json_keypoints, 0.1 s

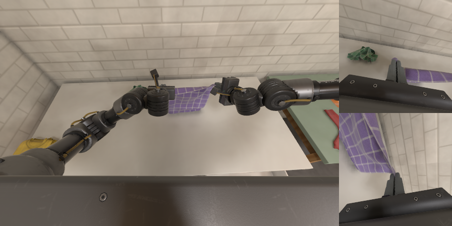R 566 -232 1085, 86 14 -49, 49 3 87, 2. L 556 31 1084, 86 -4 -51, -3 -100 2, 1. Base. Head 0 57. Camera 120 1 1527, 54 0 -84, 0 -100 0
{"right": {"points": [462.1, -249.1, 1143.4, 560.3, -232.2, 1075.6, 570.8, -231.5, 1094.6]}, "left": {"points": [452.9, 35.5, 1145.7, 555.5, 20.4, 1084.3, 556.2, 41.8, 1084.0]}, "base": [0.0, 0.0, 0.000], "head": [0.002, 0.999]}

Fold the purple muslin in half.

{"right": {"points": [445.0, -250.7, 1124.4, 541.8, -234.4, 1054.6, 552.0, -233.5, 1071.8]}, "left": {"points": [438.8, 32.8, 1130.4, 538.1, 18.9, 1063.6, 538.7, 38.9, 1063.4]}}
